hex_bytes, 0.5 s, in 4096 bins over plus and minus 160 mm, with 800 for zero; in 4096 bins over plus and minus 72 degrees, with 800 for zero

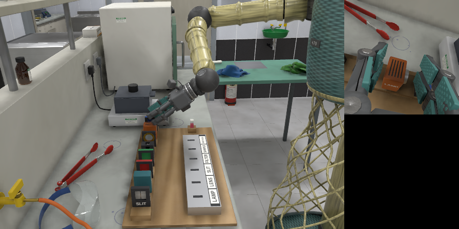R -77 452 1015, -84 55 0, 0 0 100, 54. Camera 580, -1 41 91, 100 3 0

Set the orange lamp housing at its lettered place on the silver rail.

680803A3E800800800861
